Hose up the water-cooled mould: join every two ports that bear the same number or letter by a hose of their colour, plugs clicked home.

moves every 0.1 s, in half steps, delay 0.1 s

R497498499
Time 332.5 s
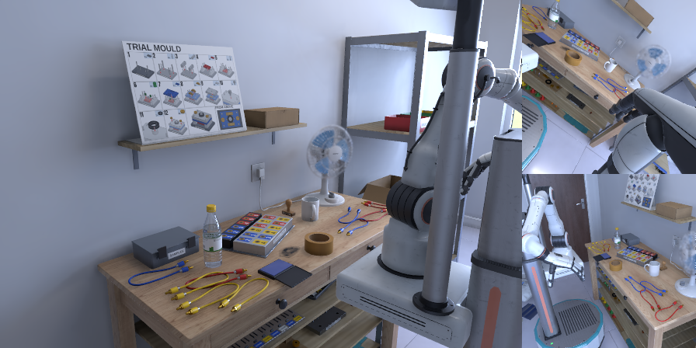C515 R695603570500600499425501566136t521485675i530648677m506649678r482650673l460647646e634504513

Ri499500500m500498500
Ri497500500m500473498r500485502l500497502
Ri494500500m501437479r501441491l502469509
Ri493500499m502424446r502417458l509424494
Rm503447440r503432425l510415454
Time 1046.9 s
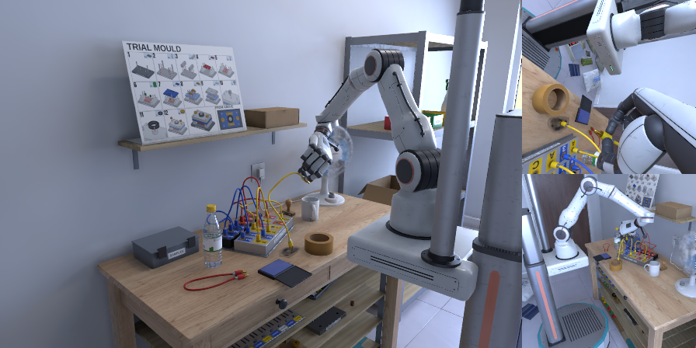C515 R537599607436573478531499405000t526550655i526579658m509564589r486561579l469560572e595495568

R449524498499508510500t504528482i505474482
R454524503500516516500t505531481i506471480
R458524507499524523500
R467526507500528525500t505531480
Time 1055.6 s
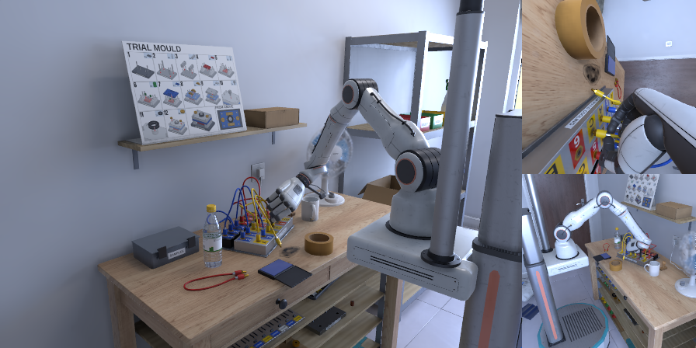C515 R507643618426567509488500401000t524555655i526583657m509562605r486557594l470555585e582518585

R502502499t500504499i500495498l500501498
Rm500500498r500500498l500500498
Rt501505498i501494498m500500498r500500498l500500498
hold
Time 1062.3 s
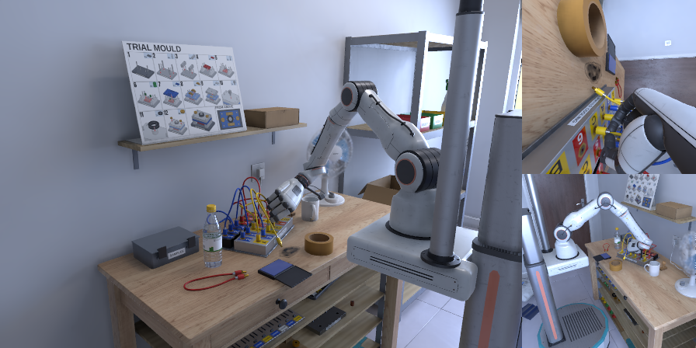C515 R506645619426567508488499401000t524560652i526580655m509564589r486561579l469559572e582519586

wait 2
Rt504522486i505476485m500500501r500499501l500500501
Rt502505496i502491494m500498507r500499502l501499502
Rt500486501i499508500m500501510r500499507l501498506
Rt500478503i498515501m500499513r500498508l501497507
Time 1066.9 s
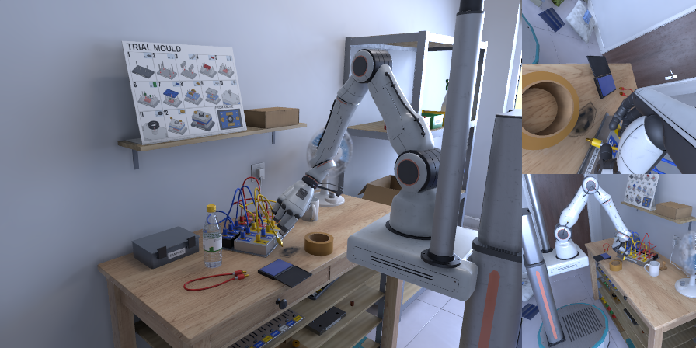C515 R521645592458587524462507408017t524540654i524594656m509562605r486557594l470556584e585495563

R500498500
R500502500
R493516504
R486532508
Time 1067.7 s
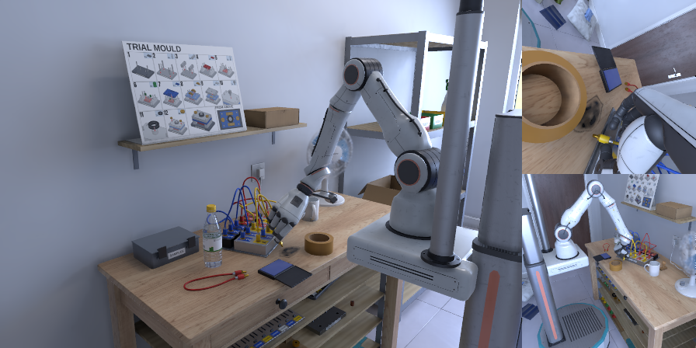C515 R516654594458587524462507408017t524540654i524594656m509562605r486557594l470556584e579502568

R489514504
R490510503
R495504503
hold
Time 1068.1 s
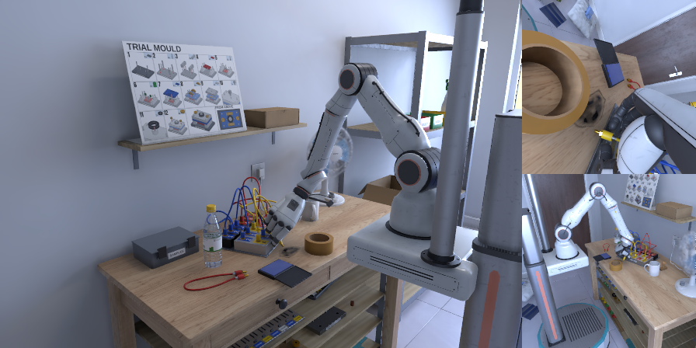C515 R513657595458587524462507408017t524540654i524594656m509562605r486557594l470556584e577505571

hold
R503500501497502495500t500504500i501496500
R501502502493502488500t500505500i501495500
hold
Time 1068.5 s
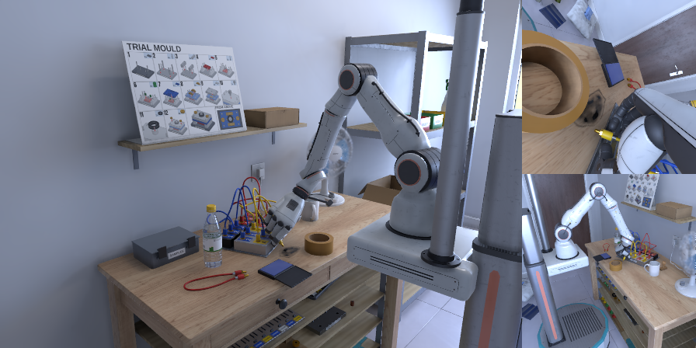C515 R513657596460589523462507408014t525542654i525592656m509562605r486557594l470556584e576506571

R502498499t500502500i500495500
R504498498502500499500t500501500i500495500
R502498499t500502500i500495500
Rt500503500i501495500
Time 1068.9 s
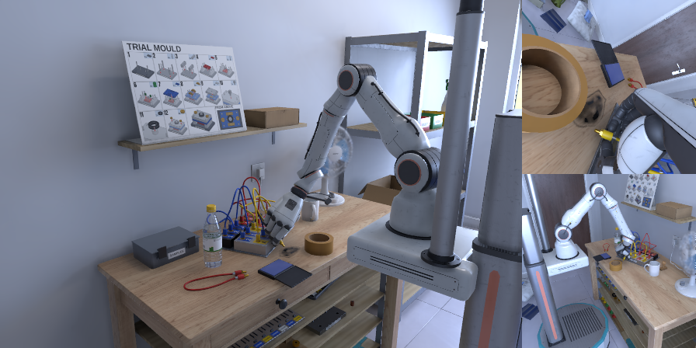C515 R514658596463590522462507408008t525545654i525586657m509562605r486557594l470556584e576506571

Rt500504500i501495500
Rt500504500i501495500
Rt500504500i500498500
Rt500503498i500495497m500500499r500500499l500500499
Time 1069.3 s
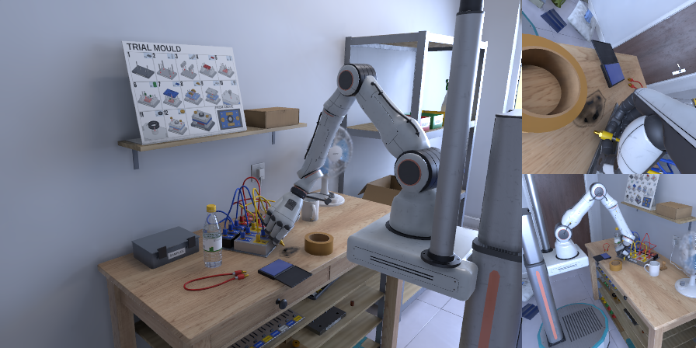C515 R513658596463590522462507408002t525548655i526582657m509562605r486557594l470556584e575506571

Rt501508496i501491495m500500496r500500496l500500496
R502498499t502514493i503485492m500500495l501500496
R501488502t503523488i505478487m500500495r500500496l501501496
R502476504t504530483i506472481m500500495r500500496l501501496
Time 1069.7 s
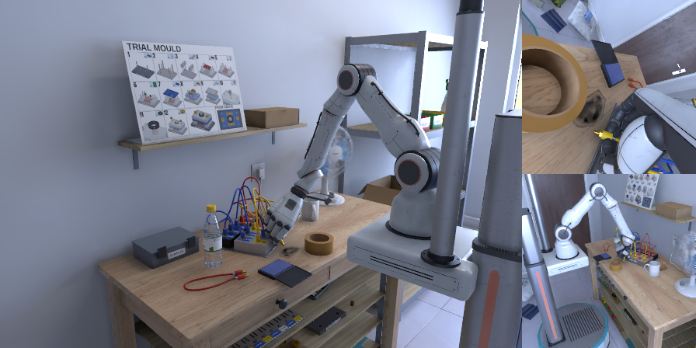C515 R514657596463590522462507408000t525549654i527580656m509562601r486557590l470556581e575506571

R503468510t504530483i506472481m500500496r500500496
R504462516498498501500m500500496r500501496l500501497
R505458525497494504500m500500496r500501496l500501497
R507456530498490505500m500500496r499501496l500501497
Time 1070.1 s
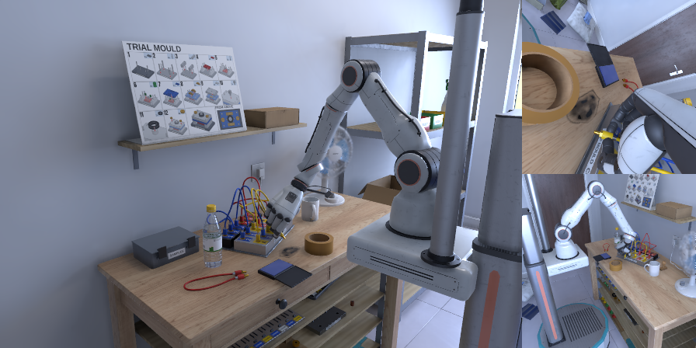C515 R514650598462590521463506407000t524550653i526579656m509562595r486558585l470557576e578503569

R510458535498482508500t504530484m500500496r499501496l500501497
R512460539497476511500
R514464542496472514500m500502498r500502498l500501498
R514466542494470515500
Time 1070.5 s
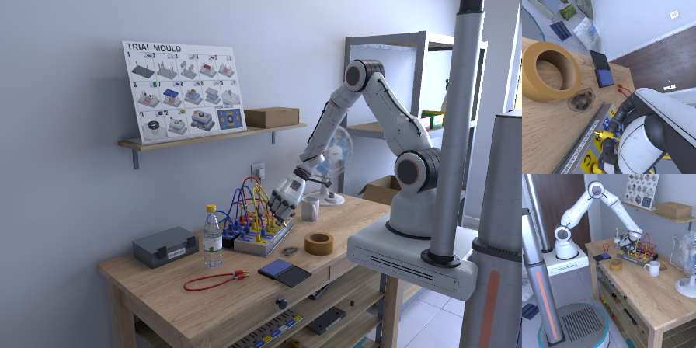C515 R516641606453587513477502403000t524551653i526580656m509562591r486559581l469559573e582503571

R512468543494468515500
R508472544497468515500t505530483i506471481m500501499r499502499
R500472546497468515500
R495474544496470514500
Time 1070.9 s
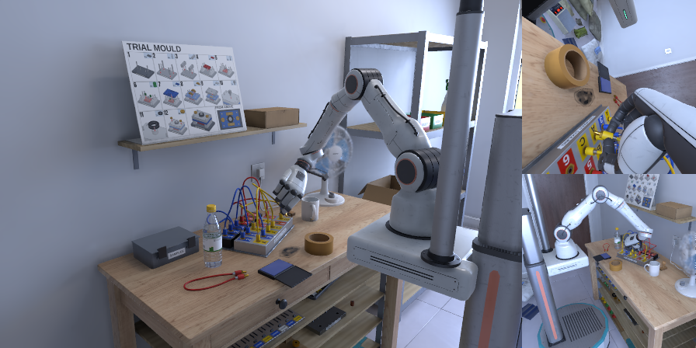C515 R517634615442581498501498400000t524551653i526580656m509564589r486561580l469559572e583509579

R487480539495476512500
R482486530496482509500
R486492517
R495498503501498502500
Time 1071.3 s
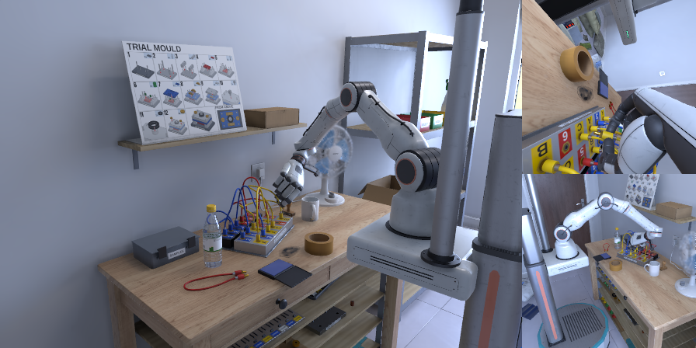C515 R515630623438577485518495402000t524551653i527580656m509564589r485561579l469559572e581520586

hold
hold
R489498506501500502500
R478496514502498504500
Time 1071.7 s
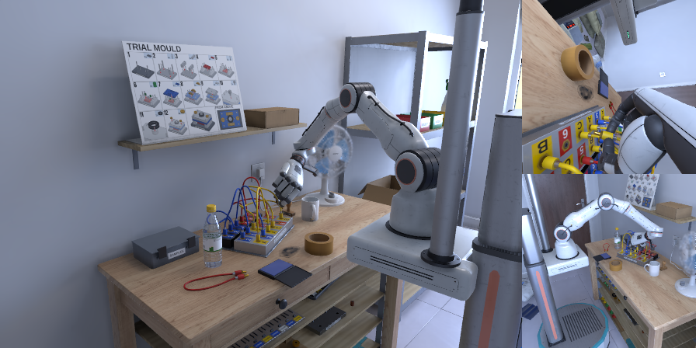C515 R514630623437577485518495402000t524551653i527580656m509564589r485561579l469559572e581521587

R470500516502498504500
R468502516502498504500
R468508513503496505500
R469510510505496504500
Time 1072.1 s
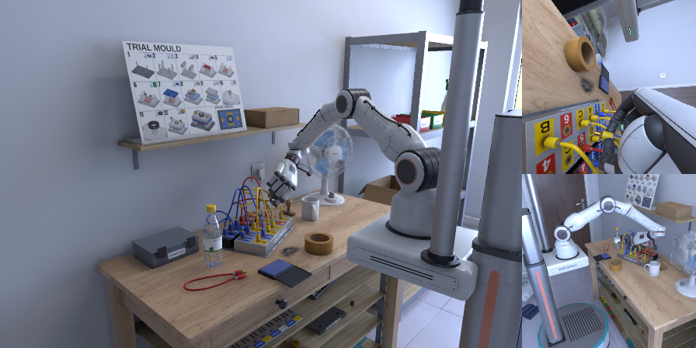C515 R507630627436575484520497402000t523551653i527580656m509564589r485561579l469559572e578526588

R470514507505496504500
R472516506
R472518506502500504500
R472520506
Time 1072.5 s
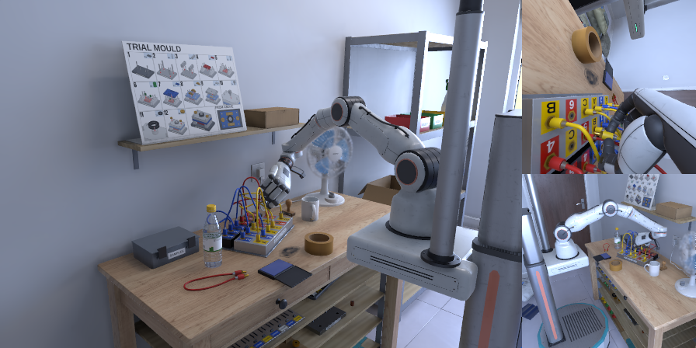C515 R501634629435574484523499403000t523551653i527580656m509564589r485561579l469559572e574532590

R474522507
R476524506
R479524507
R482522505
